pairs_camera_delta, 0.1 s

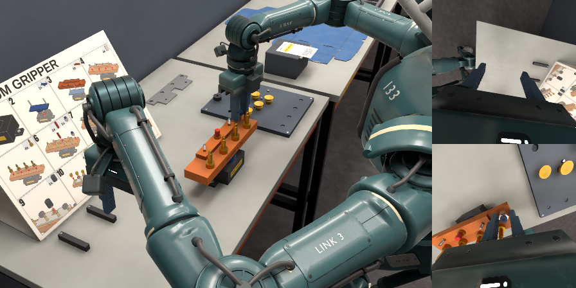R 59 -77 1124, 0 80 60, 66 -45 60, 24. L -136 112 730, -2 81 59, -88 -30 38, 76. Base. Camera 699, 0 -80 -60

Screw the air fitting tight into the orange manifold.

R: position x=+0 y=+1 z=-1 rotation rx=+0.0 ry=-23.6 rz=-17.7 grip=-9 | L: position x=+0 y=+0 z=+0 | base forward=+0 left=+0 turn_left=+0.0
